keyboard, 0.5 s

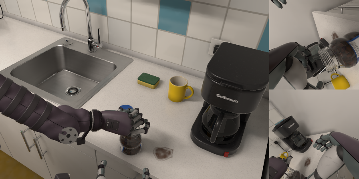R -19 557 358, 23 34 91, 97 0 -24, 99, tips 16 -15 140, 21 99 141, 3 99 140, -13 99 136, -28 102 121. L 17 574 572, 55 31 78, -81 -2 58, 37, tips 15 -5 131, 15 -79 132, 6 -35 80, -9 -32 70, -22 -32 62. Camera 709, 1 62 78, 100 -2 0

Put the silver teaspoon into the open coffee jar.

L> a18 r20 s25 x1
